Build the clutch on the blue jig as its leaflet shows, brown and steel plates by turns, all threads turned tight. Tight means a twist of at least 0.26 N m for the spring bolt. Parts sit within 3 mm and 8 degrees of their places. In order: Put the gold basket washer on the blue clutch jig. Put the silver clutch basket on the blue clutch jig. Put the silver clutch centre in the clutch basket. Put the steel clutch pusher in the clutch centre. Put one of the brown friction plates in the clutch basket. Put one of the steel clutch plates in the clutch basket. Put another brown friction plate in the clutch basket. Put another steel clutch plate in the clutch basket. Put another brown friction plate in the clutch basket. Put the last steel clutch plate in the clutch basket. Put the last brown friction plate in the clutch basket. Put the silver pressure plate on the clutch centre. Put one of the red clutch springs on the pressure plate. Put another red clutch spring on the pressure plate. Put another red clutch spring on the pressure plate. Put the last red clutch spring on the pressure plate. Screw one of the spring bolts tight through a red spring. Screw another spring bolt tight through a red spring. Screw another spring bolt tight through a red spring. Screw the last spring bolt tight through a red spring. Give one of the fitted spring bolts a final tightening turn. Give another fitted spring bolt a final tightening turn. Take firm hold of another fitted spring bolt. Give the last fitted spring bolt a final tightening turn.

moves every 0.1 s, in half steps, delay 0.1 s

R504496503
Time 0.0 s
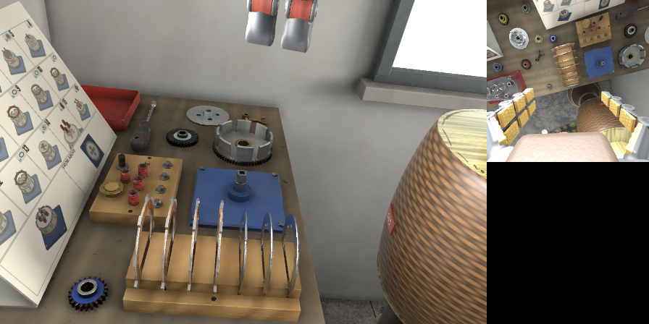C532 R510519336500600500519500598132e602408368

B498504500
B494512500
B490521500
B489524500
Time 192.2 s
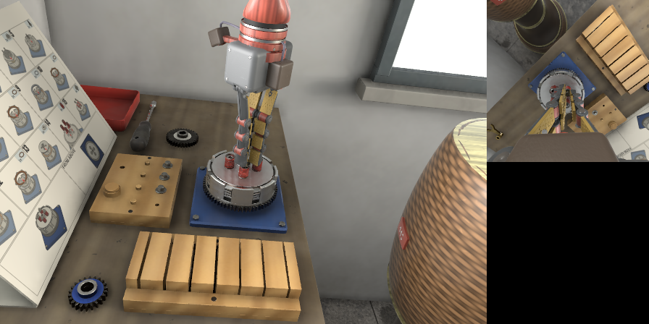C532 R508579379500600500438500422008e570425372

hold
hold
hold
R502498502500508500500
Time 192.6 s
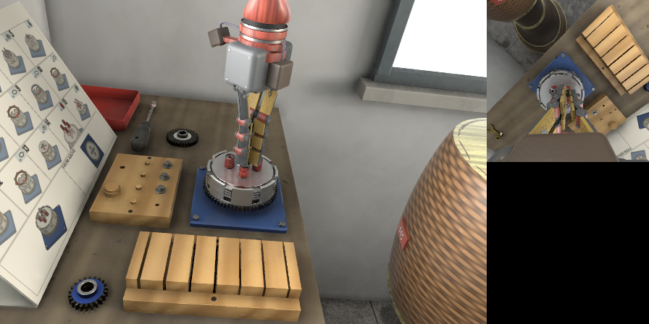C532 R508579379500600500438500422006e570425372

R502498502500548500500
R502498502500594500500
R502498502500618500500
R502498502500622500500
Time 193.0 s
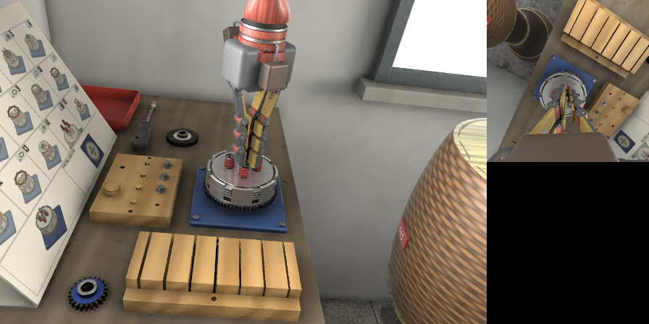C532 R508580379500600500406500465006e570425372

R502498502500622500500
R502498502500624500500
R502498502500624500500
R504498503500624500500
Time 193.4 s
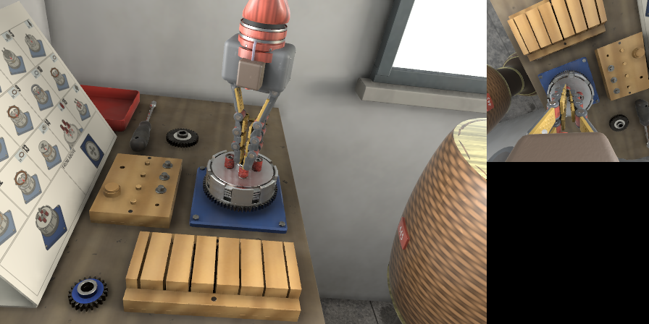C532 R508580379500600500413500549006e570425372

R504498503500624500500
R504498503500624500500
R504498503500624500500
R504498503500624500500
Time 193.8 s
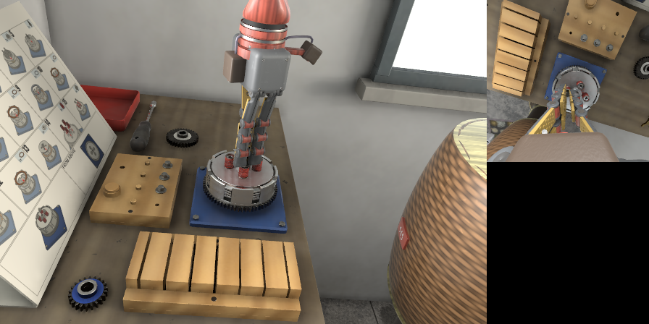C532 R508580380500600500471500596006e570425372

R504498503500624500500
R504498503500622500500
R504498501500622500500
R504498501500624500500
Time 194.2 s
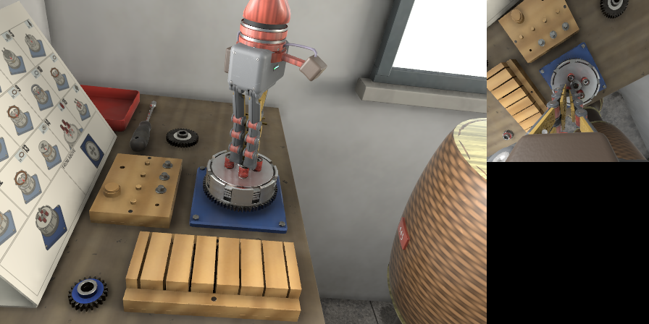C532 R509580380500600500554500584006e570425372

R504498501500624500500
R504498501500624500500
R502498500500624500500
R502498500500624500500
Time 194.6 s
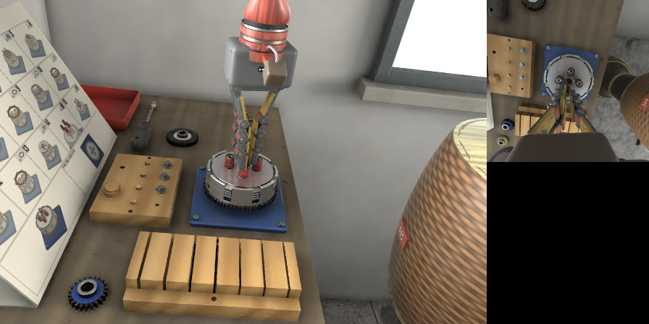C532 R509580379500600500599500512006e570425372

R502498500500624500500
R502498500500624500500
R502498500500622500500
R502498500500614500500
